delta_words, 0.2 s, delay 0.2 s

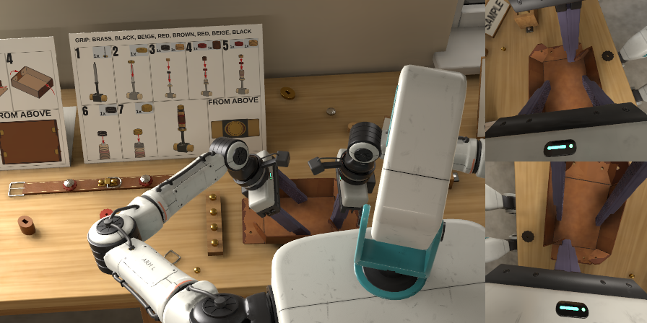R 176 1384 974, -14 99 0, -1 0 100, 0. L 103 1388 995, 58 82 1, 2 0 -100, 82. Base. Camera 1407, -1 77 64, 100 2 0

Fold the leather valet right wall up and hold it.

R right 13 up 12 away 20 tipaway 3 ccw 12 tipright 3 open 1 L down 5 tipaway 0 open 1 B500500500
